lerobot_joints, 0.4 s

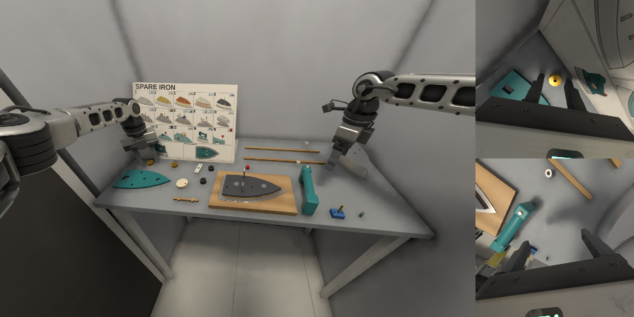R joints 109 39 -115 74 -72 82 -18, 538 -265 113, 0 1 -100, 76 -65 0, 99. L joints 91 35 -110 36 106 -80 38, 586 403 21, -1 0 -100, 63 -77 0, 40. Torso joints 327. Base. Camera 126 8 413, 79 7 -61, 9 -100 0
{"right_j1.pos": 109.2, "right_j2.pos": 39.0, "right_j3.pos": -114.8, "right_j4.pos": 74.1, "right_j5.pos": -72.0, "right_j6.pos": 82.3, "right_j7.pos": -18.5, "right_grip.pos": 90, "left_j1.pos": 90.9, "left_j2.pos": 35.3, "left_j3.pos": -109.9, "left_j4.pos": 35.9, "left_j5.pos": 106.3, "left_j6.pos": -79.7, "left_j7.pos": 38.2, "left_grip.pos": 36, "t1.pos": 326.7, "forward.pos": 0.0, "left.pos": 0.0, "turn_left.pos": 0.0}

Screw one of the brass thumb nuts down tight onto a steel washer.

{"right_j1.pos": 109.2, "right_j2.pos": 39.0, "right_j3.pos": -114.8, "right_j4.pos": 74.0, "right_j5.pos": -72.0, "right_j6.pos": 82.3, "right_j7.pos": -18.5, "right_grip.pos": 90, "left_j1.pos": 89.6, "left_j2.pos": 34.9, "left_j3.pos": -109.5, "left_j4.pos": 35.0, "left_j5.pos": 106.2, "left_j6.pos": -78.8, "left_j7.pos": 37.7, "left_grip.pos": 36, "t1.pos": 326.7, "forward.pos": 0.0, "left.pos": 0.0, "turn_left.pos": 0.0}
